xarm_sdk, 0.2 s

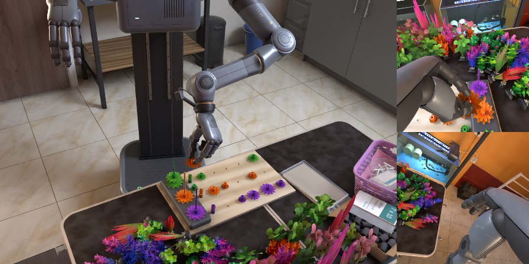R 500 -234 515, 0 0 -100, 100 0 0, 96, tips 17 -13 122, 29 106 123, 6 107 125, -18 107 121. L 547 66 175, 15 -43 -89, -81 -57 13, 1, tips 17 -34 124, 24 -58 125, 6 -44 68, -13 -41 60. Camera 1417 -81 929, -79 14 -60, 15 99 3
right.set_servo_cartesian([500.1, -233.9, 514.8, -180.0, 0.0, 90.0])
right.set_gripper_position(850)
right.move_thumb(16.9, -12.7, 121.9)
right.move_index(29.1, 106.0, 123.5)
right.move_middle(5.6, 107.0, 124.6)
right.move_ring(-18.0, 106.8, 121.1)
left.set_servo_cartesian([547.1, 65.8, 175.3, 171.4, -26.1, -51.4])
left.set_gripper_position(6)
left.move_thumb(16.6, -33.6, 123.8)
left.move_index(24.4, -57.7, 125.3)
left.move_middle(5.6, -43.7, 68.1)
left.move_ring(-13.3, -41.2, 60.4)

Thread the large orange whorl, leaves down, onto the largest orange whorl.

right.set_servo_cartesian([500.2, -234.3, 514.6, -180.0, 0.0, 90.0])
left.set_servo_cartesian([554.9, 56.2, 175.2, 171.4, -26.1, -51.4])
left.set_gripper_position(0)
left.move_thumb(18.0, -38.8, 122.6)
left.move_index(24.4, -52.9, 123.9)
left.move_middle(5.6, -43.7, 68.2)
left.move_ring(-13.2, -41.0, 60.0)
